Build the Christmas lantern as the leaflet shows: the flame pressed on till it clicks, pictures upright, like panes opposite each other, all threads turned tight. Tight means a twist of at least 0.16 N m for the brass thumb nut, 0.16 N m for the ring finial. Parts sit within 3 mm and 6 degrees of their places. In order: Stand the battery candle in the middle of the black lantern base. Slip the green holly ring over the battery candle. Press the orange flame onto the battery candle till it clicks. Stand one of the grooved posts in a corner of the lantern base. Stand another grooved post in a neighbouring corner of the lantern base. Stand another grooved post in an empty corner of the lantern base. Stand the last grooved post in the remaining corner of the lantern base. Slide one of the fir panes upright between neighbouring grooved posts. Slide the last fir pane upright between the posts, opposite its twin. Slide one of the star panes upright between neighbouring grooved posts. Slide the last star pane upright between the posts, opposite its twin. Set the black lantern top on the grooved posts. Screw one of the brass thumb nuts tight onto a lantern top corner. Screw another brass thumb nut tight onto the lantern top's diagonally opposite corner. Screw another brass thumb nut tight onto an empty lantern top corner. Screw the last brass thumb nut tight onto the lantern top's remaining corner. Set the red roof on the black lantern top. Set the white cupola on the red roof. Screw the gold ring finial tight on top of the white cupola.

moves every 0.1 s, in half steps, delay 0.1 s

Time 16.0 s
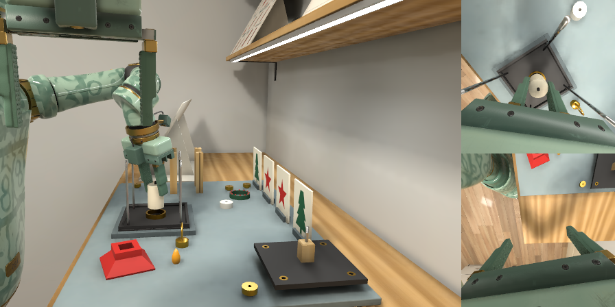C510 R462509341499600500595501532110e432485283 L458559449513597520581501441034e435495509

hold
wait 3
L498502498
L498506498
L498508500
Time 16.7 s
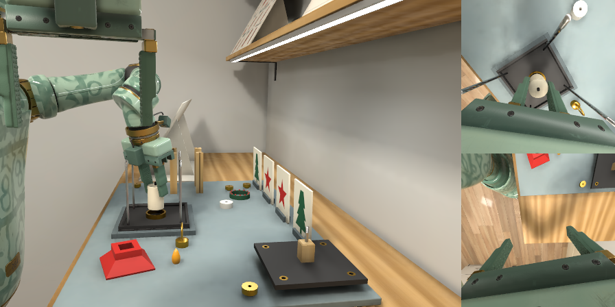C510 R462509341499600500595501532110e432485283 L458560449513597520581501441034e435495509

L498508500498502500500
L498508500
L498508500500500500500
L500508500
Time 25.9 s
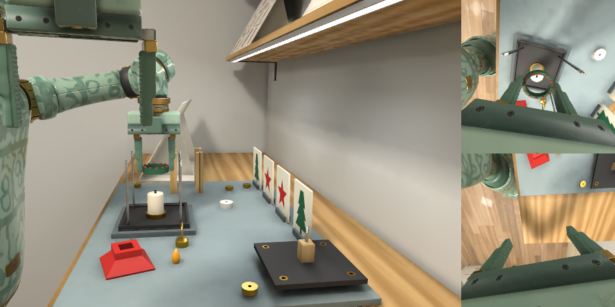C510 R462509341499600500595501532110e432485283 L457549450500600500599500515058e429496516

L499574496
L498566500
L498548500
L500528500
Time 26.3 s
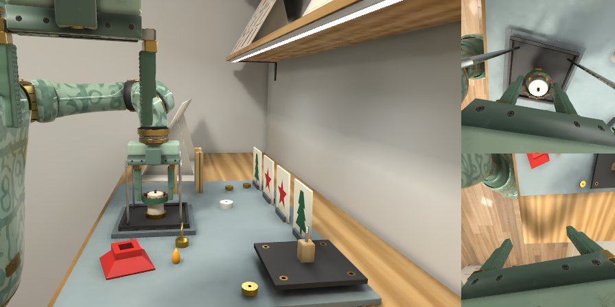C510 R462509341499600500595501532110e432485283 L457564449499600500599501515058e431506516

L500512500
hold
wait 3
L498502500
L500506500
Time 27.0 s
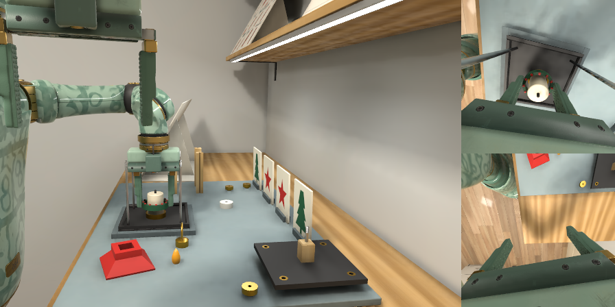C510 R462509341499600500595501532110e432485283 L457567449500600500599500514058e431508516

L500508500502500500500
L500508498
L500508498
L498510500
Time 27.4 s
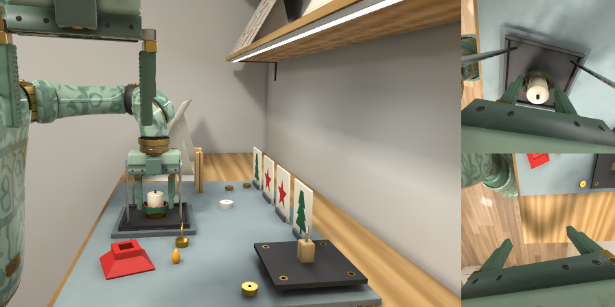C510 R462509341499600500595501532110e432485283 L457568449500600501599500515058e432508516

L498510502
L500508502
L500510500
L500500500
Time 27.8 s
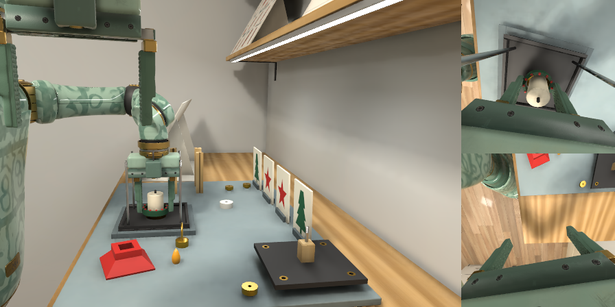C510 R461509341499600500595501532110e432485283 L457570449500600501599500514058e432509516

hold
hold
L498498500
hold
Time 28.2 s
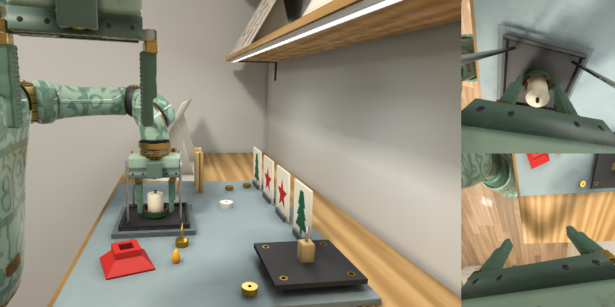C510 R462509341499600500595501532110e432485283 L457570449499600501599500514058e432509516

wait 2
L500500500
L502502502
hold
L502502500
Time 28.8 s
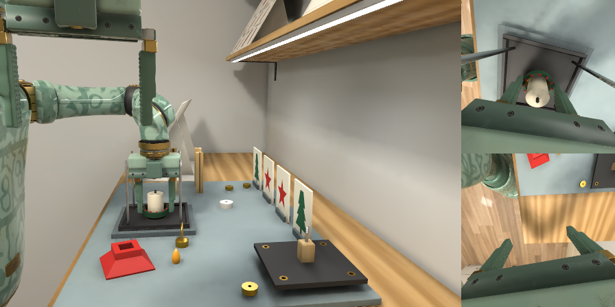C510 R462509341499600500595501532110e432485283 L457570449499600501599500514058e432509516

hold
L500502498
L500504498
L500504498
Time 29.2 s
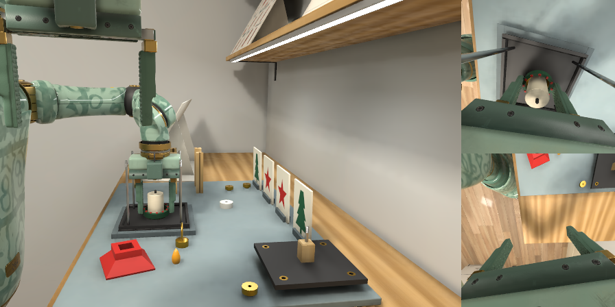C510 R462509341499600500595501532110e432485283 L458571449499600501599501514058e432510515

hold
hold
L500500500
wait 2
L500500500
L500502500
hold
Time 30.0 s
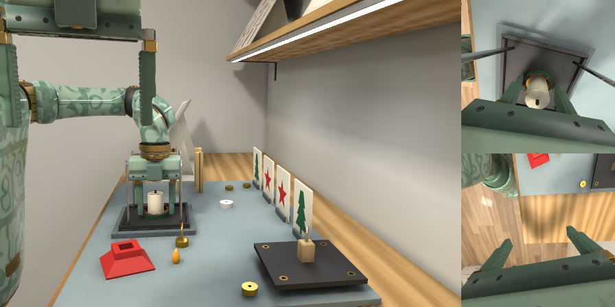C510 R462509341499600500595501532110e432485283 L458571449499600501599500514058e432510515

L498504500
hold
L498504500
hold
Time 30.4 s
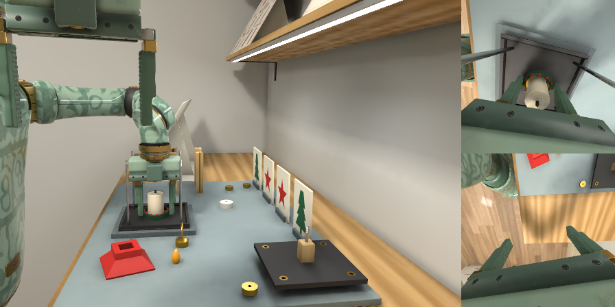C510 R462509341499600500595501532110e432485283 L458572449500600501599500515058e432510516

hold
L498502500500500502513
hold
hold
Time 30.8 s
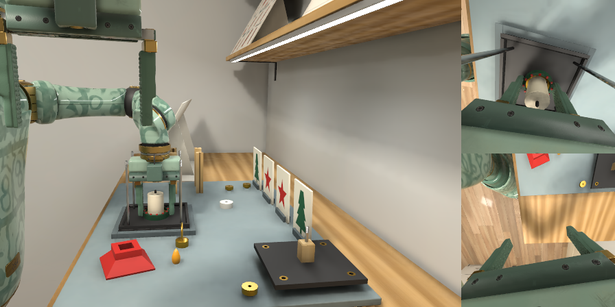C510 R462509341499600500595501532110e432485283 L458572449499600500599501515063e432511516

hold
hold
hold
L500486500
L500470500
